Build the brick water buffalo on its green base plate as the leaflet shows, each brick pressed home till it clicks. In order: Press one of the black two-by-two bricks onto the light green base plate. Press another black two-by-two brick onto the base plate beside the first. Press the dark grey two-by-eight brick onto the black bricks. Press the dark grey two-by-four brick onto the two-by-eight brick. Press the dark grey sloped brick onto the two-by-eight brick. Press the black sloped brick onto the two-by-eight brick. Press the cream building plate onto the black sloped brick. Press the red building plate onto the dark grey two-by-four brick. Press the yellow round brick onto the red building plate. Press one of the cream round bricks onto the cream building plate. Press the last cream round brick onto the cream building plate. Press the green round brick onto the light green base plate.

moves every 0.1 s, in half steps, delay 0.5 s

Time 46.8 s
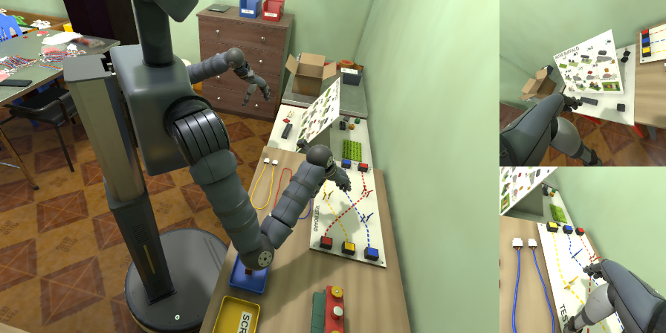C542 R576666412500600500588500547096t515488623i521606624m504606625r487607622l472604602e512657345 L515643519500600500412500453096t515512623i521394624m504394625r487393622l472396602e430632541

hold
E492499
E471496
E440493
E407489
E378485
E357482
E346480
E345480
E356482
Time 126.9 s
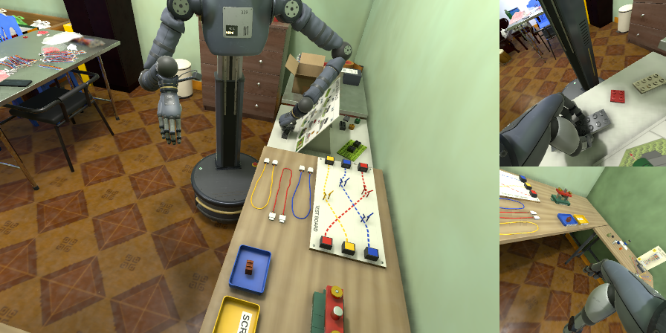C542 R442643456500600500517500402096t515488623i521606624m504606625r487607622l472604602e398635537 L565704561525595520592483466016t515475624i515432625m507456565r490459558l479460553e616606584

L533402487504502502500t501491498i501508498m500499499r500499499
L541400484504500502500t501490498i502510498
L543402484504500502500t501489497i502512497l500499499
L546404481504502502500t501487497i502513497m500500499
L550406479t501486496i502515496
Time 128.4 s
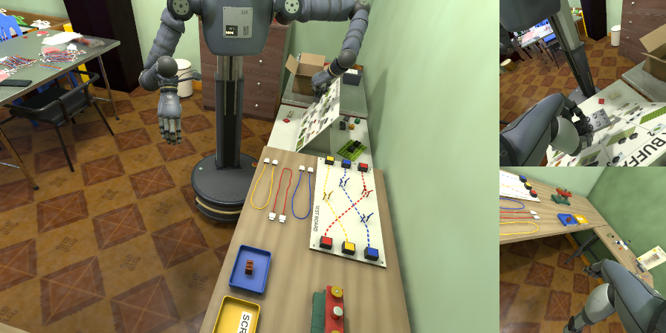C542 R442643456500600500517500402096t515488623i521606624m504606625r487607622l472604602e398635537 L594640549524595522591485462015t515474624i516432625m507455563r490457556l478458551e626564594

L587544467494512497500
L577566470496512498500
L566582473498514498500
L556592476500514498500
L548596479502514500500
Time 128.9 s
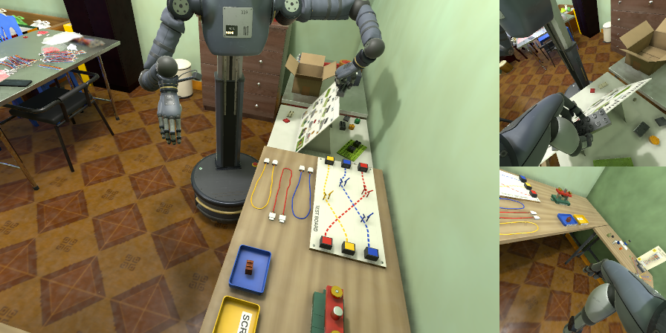C542 R442643456500600500517500402096t515488623i521606624m504606625r487607622l472604602e398635537 L620631540528595514588481456015t515474624i516432625m507455563r490457556l478458551e626564594

L542600480502514500500e489562451
L536602482502512500500
L532604483504512500500
L529606485506512501500
L523604486504512502500
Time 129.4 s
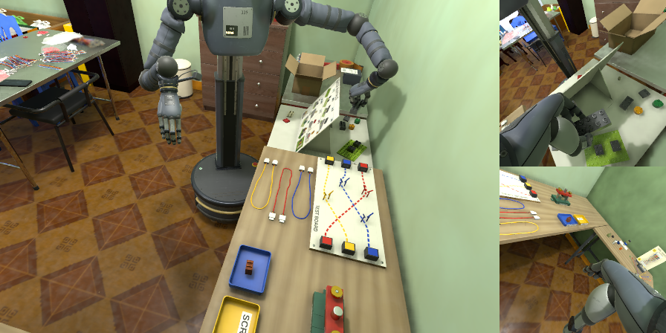C542 R442643456500600500517500402096t515488623i521606624m504606625r487607622l472604602e398635537 L636649533529595510583480448015t515474624i516432625m507455563r490457556l478458551e626576586

L515596488504510500500
L509582493502508498500
L504562496
L500542500
L500526500
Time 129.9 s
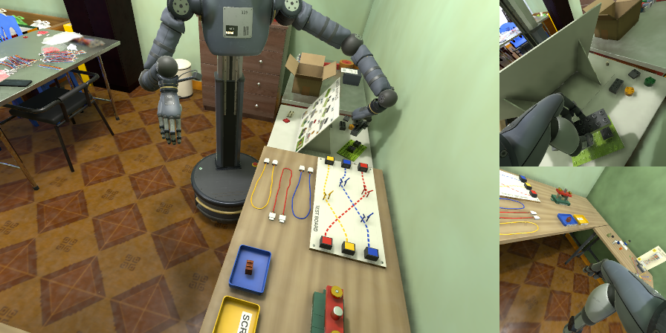C542 R442643456500600500517500402096t515488623i521606624m504606625r487607622l472604602e398635537 L646679529528595511577485438015t515474624i516432625m507455563r490457556l478458551e619597568

L500516500t502492498i501510497
Lt501496499i500506498
hold
Lt500494499m500500501r500501501l501501501
Li501506499
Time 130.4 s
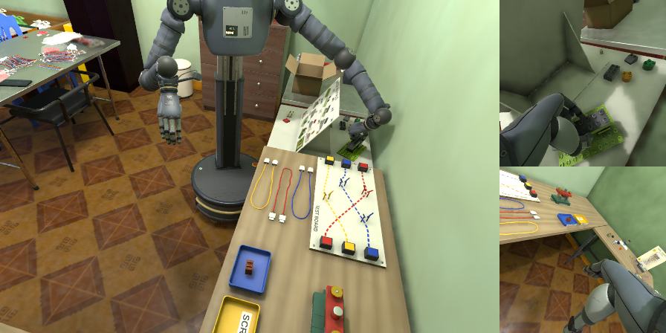C542 R442643456500600500517500402096t515488623i521606624m504606625r487607622l472604602e398635537 L648694528529595511575485435015t515474624i516432625m507455563r490457556l478458551e612605558

hold
hold
L498504498499504506500
L496510498497508510500
hold
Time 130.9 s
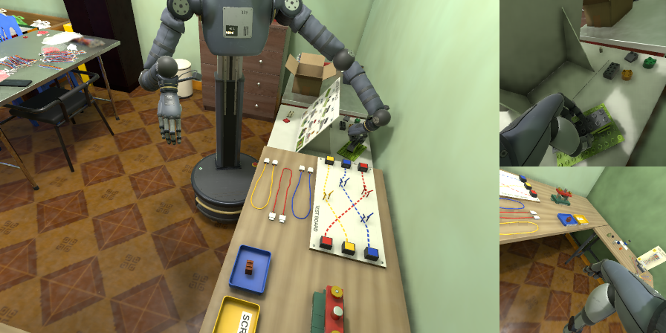C542 R442643456500600500517500402096t515488623i521606624m504606625r487607622l472604602e398635537 L647695528529595511575485435017t516475624i515432625m507455563r490457556l478459551e612606557

L498506500
L500504500
L500504500
L498502500
L498504500
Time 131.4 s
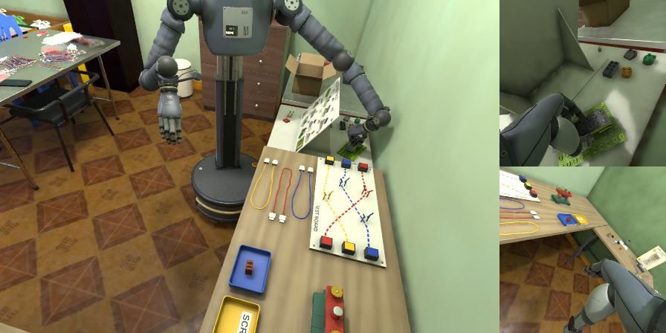C542 R442643456500600500517500402096t515488623i521606624m504606625r487607622l472604602e398635537 L647696527525596509573487433017t516475624i515432625m507455564r490458557l479459552e611607556

hold
hold
L500502500t500493499i501508499
Lt500494499i501506499
Li501507499
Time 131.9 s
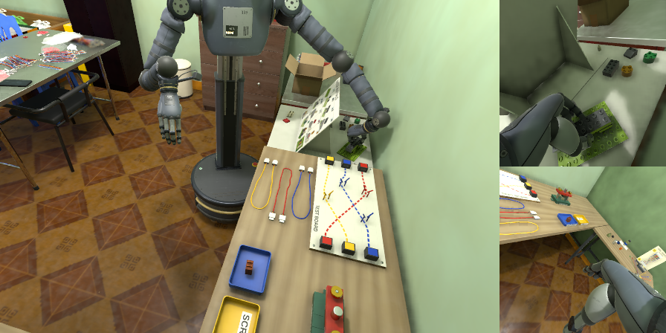C542 R442643456500600500517500402096t515488623i521606624m504606625r487607622l472604602e398635537 L647697527525596509573487433017t516475624i515432625m507455564r490458557l479459552e610607555

Lt500492498i501508498
Lt500490498i501510497m500500499r500499499
Lt500488498i502512497l500499499
Lt500487497i502513497
L500502500t500486496i502514496
Lt500482495i502518495
Lt502472490i504527489m500500501l500500501
L500504500t502469488i505530487
L500508500t503468488i505531487m499500500
L500510500500502500500t502468488m500500499
L500514500l500500499
L500520500
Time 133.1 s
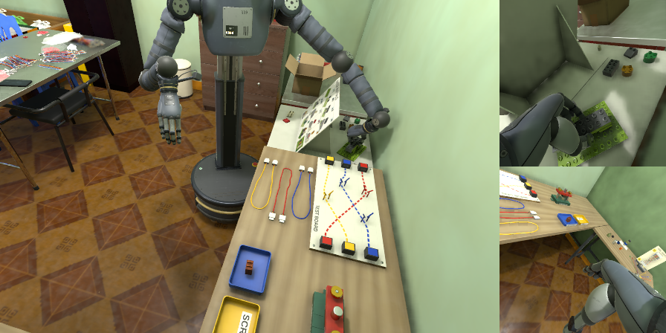C542 R442643456500600500517500402096t515488623i521606624m504606625r487607622l472604602e398635537 L647697527525596509573487433015t516474624i516433625m507455563r490457556l478458551e610607555

L500522500
L500524500
hold
L500520500
hold
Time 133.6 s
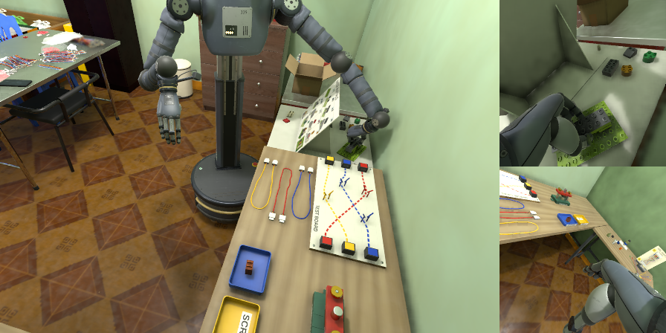C542 R441643456500600500517500402096t515488623i521606624m504606625r487607622l472604602e398635537 L647698527526596509573487433014t515474624i515433625m507455563r490457556l478458551e609608553

hold
hold
L500512500t503472491i505526491
L500508500t502476492i504523493
L502506500t501478493i503520494
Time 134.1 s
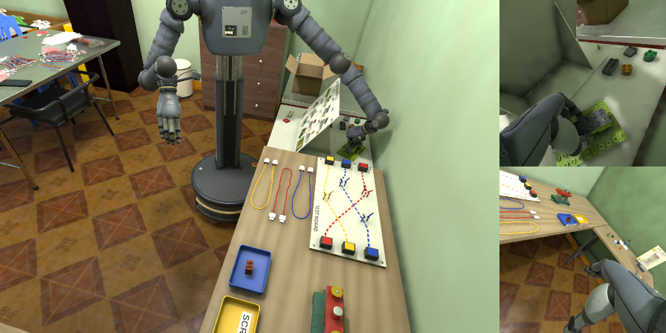C542 R441643456500600500517500402096t515488623i521606624m504606625r487607622l472604602e398635537 L647698527526596509573487433015t515474624i515434624m507455563r490457556l478458551e608609552

L502502502t500484496i501515496
Lt500495499i501506499
Lt500501500i501500500
Lt501502500i501498500
Lt500503500i501497500
Lt500503500i500497500
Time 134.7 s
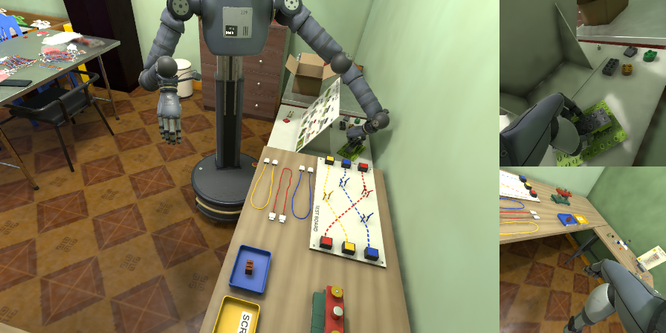C542 R441643456500600500517500402096t515488623i521606624m504606625r487607622l472604602e398635537 L646698527525596509573487432015t516474624i516433625m507455563r490457556l478458551e609608554

hold
Lt500503500m500501503r500501502l500501501
Lt499502500i499499500m500501507r500500504l501503503
Lm500502507r500501504l501502506
Li499499500m500500506r500503505l501501503
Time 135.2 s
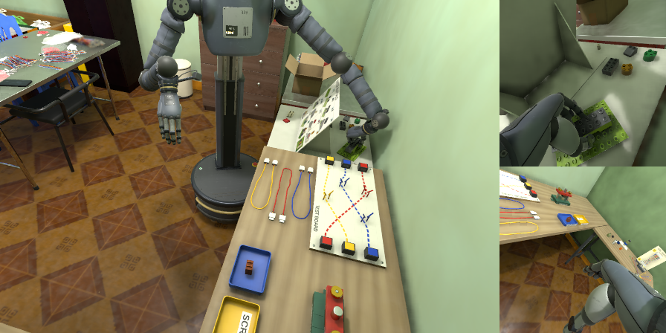C542 R442643456500600500517500402096t515488623i521606624m504606625r487607622l472604602e398635537 L647699527525596509573487432020t517477624i517430625m507455563r490457556l478458551e609608554

Lt499500500i499499500m500500505r500503504l500500502
Lr500501504l500500502
L500496500r500499503
L500482500r500500502
L500466500500498500500l501500502
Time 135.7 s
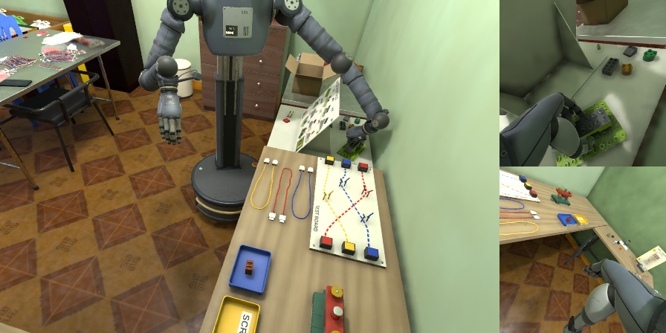C542 R442643456500600500517500402096t515488623i521606624m504606625r487607622l472604602e398635537 L647699527525596509572487432023t516480624i516428625m507457570r490459561l478460555e609608554

L496464500502494496500r500500501
L488472501501494494500t500504500i500495500
L471482507501504490500t500513500i500486500m500500501l500500501
L458488518501518488500t500517500i500482500
L457492533499530494500i500487500
